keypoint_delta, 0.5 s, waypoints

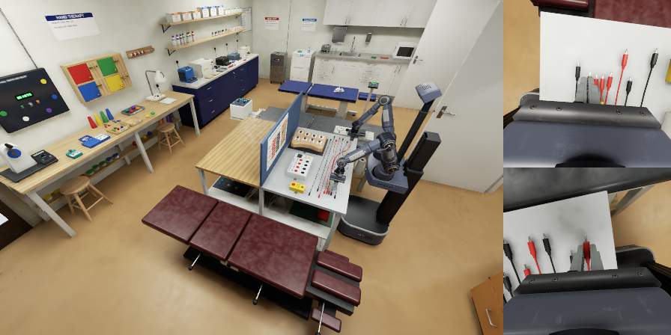R 1064 1231 1914, 18 94 29, 86 0 -51, 11. L 633 1195 1148, -14 94 -32, -91 1 41, 1. Base. Camera 1270, -1 64 77, 100 2 0

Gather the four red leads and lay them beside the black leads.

R503523497509499494491499505 L480524515493501503507501498 B500500500
